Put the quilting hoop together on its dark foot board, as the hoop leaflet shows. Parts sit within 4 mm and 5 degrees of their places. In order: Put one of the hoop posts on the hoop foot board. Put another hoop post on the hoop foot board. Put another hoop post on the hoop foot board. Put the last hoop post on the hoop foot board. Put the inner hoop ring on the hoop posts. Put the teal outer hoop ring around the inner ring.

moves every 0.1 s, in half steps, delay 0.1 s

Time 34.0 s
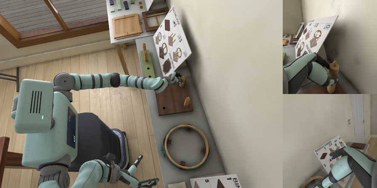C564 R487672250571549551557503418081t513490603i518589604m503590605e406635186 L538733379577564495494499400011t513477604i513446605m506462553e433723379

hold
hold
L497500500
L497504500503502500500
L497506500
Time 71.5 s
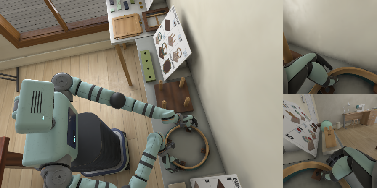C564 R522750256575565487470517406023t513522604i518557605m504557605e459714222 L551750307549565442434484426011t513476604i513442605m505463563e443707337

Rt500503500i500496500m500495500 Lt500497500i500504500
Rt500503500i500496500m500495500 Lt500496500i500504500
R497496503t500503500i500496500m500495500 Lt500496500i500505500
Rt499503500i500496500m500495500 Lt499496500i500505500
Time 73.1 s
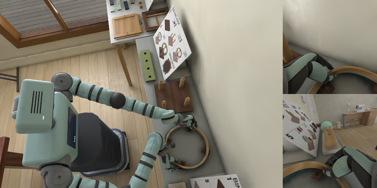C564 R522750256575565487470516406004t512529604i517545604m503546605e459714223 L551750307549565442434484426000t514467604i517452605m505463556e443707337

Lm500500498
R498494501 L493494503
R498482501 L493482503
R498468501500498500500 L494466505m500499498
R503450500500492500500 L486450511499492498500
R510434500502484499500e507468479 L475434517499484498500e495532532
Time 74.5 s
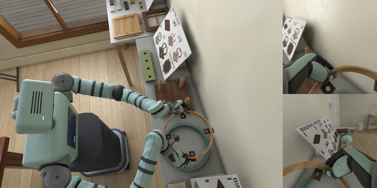C564 R532714264574565519510517402003t512529604i518545605m503546606e462699217 L537714322569565467470484406000t515467604i517452605m505462553e443713353

R517486591499468498500e503548577 L455484590501470502500
R515494596500470497500e498546584 L457492591501472502500
R512498598502472499500e493540587 L457496591500470500500
R512498598502472499500 L456494589500470500500
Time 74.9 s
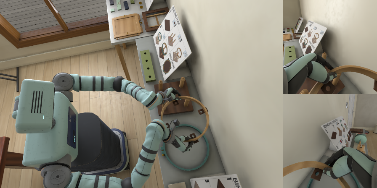C564 R536710284567565535533516407003t512530604i518545605m503546606e463708233 L527711342574565483492483402000t515467604i517452605m505462553e442713368

R512498601502470499500e488518587 L456496586501472502500
R513500602502470499500e486510588 L458496585501472502500e487474567
R511502604500472497500 L460498584501470502500e487468567
R510504605502472499500 L460502581500470503500e484470559
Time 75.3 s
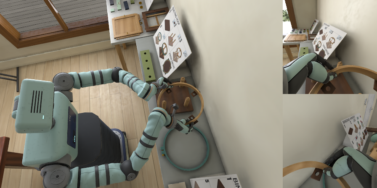C564 R539710306557565549553517417003t512530604i518545605m503546606e460711251 L517711361576564500513484402000t515467604i517452605m505462553e438710383

R510514602502470499500 L462512577498470501500
R511524596502470499500 L463520568500470500500
R507526576502478499500t502515495m501491495 L470522552501476502500e485484533
R503520552502484499500 L479516535501484502500t503486495e489486522
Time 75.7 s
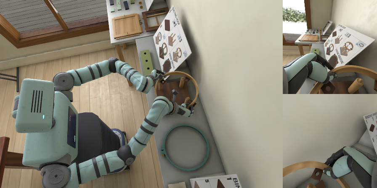C564 R541714330545565561570516430004t512530604i518545605m503546606e457707267 L509715378574565516535483408000t515467604i517452605m505462553e433705396

R500512526 L488506517500492500500e496496508
L495498504
hold
hold
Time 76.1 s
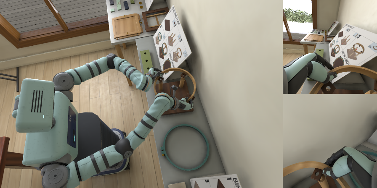C564 R542717337541565564574516435004t513529604i518545605m504546605e456705272 L506718384573565522542483411000t516467604i517452605m505462553e431702400

hold
hold
R495496497 L499494496
R494498492 L498494491
L498494491500500500500
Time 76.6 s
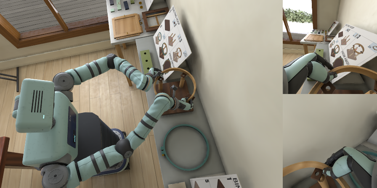C564 R542717337541565564574516435003t513529604i518545605m504546605e456705272 L506718384573565522542483411000t516467604i517452605m505462553e431702400

hold
hold
R494496499500498500500
R496498498495498504500 L496502495495500504500
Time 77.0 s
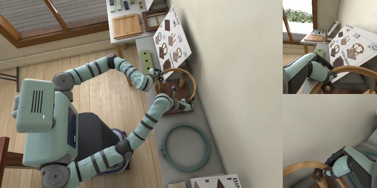C564 R542718337541565564574516435003t513529604i518545605m504546605e456706272 L506718383573565522542484411000t516467604i517452605m505462553e432702399

R496504498492500506500 L496510495492500506500
R496510498 L496514495e501512494
R496514498498498501500 L497516497498500501500e501512494
R496516498 L499516496
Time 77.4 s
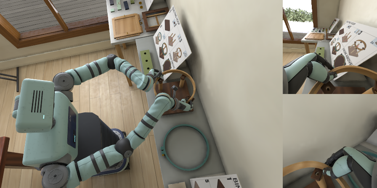C564 R542720337539569561574516435003t513529604i518545605m504546605e456704273 L506721383570568520543482412000t516467604i517452605m505462553e431703399

R496514498 L498514494
R495508497 L496506495
hold
R496496498
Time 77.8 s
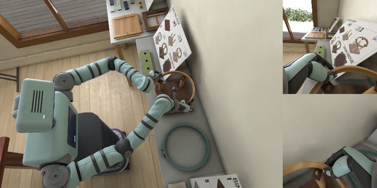C564 R542724337539569561575516435003t513530604i518545605m504546605e455706273 L506724383570568520543482412000t516467604i517452605m505462553e431705399

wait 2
Rt502512496i499494498m500493496 Lt502490496i499514494
Rt501504499i500498499m500497499 Lt501496499i499504499
R496496498t500499500i500501500m500501500 L500498497t500501500i501500500
Rt500498500i500501500m500501500 Lt500501500i501499500
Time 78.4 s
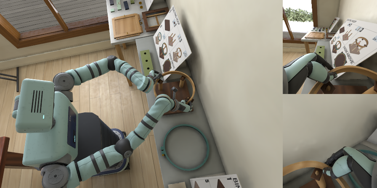C564 R541723337539569561575516435005t513529604i518546605m504547606e455706273 L506724383570568520543482412000t515468604i516451606m505462553e431705399

Rt500498500i500502500m500502500 Lt500502500i501498500
Rt500497500i500502500m500502500 L497496497t500503500i500498500
Rt500495500i500507500m500507500 Lt500507500i500495500m500500501
Rt500493500i500510500m500510499 Lt499509500i498492499m500501505
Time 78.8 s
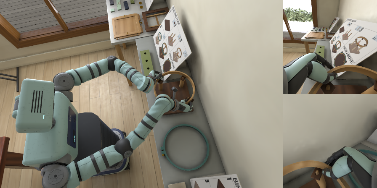C564 R541724337539569562575516435010t513526605i519549605m504550606e455706273 L506724383570568520543482412002t515470604i517448606m505462553e431706399

Rt500495500m500508500 Lt498508500i497494499m500500505
Ri499505500 Li497497500m500500505
Rm499501500 Lm500500505
Lt499501500i499500500
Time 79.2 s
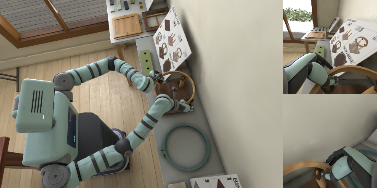C564 R541723337539569562575516435024t513521604i518558605m504558606e455706273 L506724383570568520543481412013t514478604i514442605m505463558e431706399

Li499500500m500501503
hold
hold
R497476497500502500500 L497476497
R497454493501504502500 L498456494500502500500
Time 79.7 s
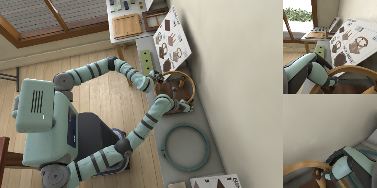C564 R541723337539569561574516435024t513521605i518558605m503558605e455706273 L506724383570568520543482412014t513479604i513442605m505464562e431706399

R490436472501510502500e506486495 L502440480500506500500
R486430447500514500500e511498476 L504432461500510500500
R485454420502516499500 L509450431499512498500
R483482399503516500500 L516476408499512498500
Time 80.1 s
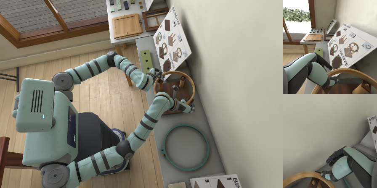C564 R540710329544568559569517429024t513521605i518558605m503558605e457704270 L507712377572568516538481409014t513479604i513442605m505464562e434696398

R481496390501514502500 L519490400500512500500
R481498390501514502500 L519494400500512500500
R479498394501516502500e497538433 L516496402497512500500
R479498394500516500500e493534437 L515496403497512500500
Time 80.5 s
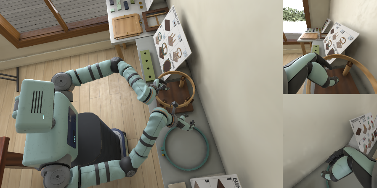C564 R537709305550567555560518422024t513521605i518558605m503558605e459713253 L513710355573568509530481407014t513479604i513442605m505464562e442692385

R480498393498514501500 L515494403499512498500
R479498391500514503500 L516496402499512498500
R479500391501516502500 L516496402499510498500
R480500393501516502500 L518496404499510498500e506510405
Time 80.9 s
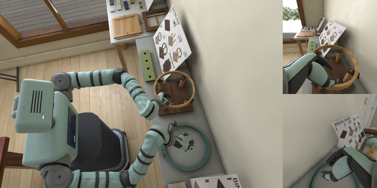C564 R534709281555567549551519416024t513521605i518558605m503558605e458720237 L518710333573568502522480405014t513479604i513442605m505464562e447693368

R480498393500516500500 L518498404499512498500
R480500395500516500500 L517502407499512498500
R482518404501516502500 L514524422499514498500
R485540417501518502500 L513552443499516498500
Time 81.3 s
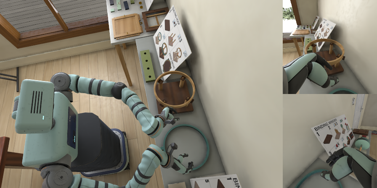C564 R531710257561567543541520411024t513521605i518558605m503558605e454723221 L523711311573568496514479403014t513479604i513442605m505464562e448695346

R494568454498518501500 L509576480497514497500
R501592489498516501500 L504590512497512497500
R503602507500516500500 L503596529499512498500e482572525
R503600510500516500500 L501590527499510498500e480562523
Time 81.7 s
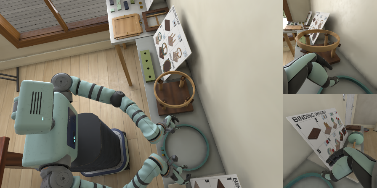C564 R530728248565567535529521407024t513521605i518558605m503558605e446733217 L525730307573568488504479402014t513479604i513442605m505464562e443708340

R501578507501512502500 L499570518499508498500
R499556506503508500500 L497548513500506500500
R498528504 L496522508
R497504503499502498500
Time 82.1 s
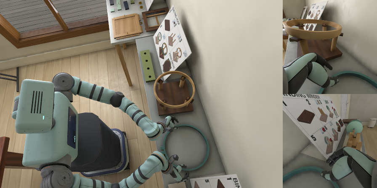C564 R531744250567567531521522405024t513521605i518558605m503558605e440741223 L526744311572567484498478402014t513479604i513442605m505464562e439719344

hold
hold
hold
hold
R500496503 L497496503
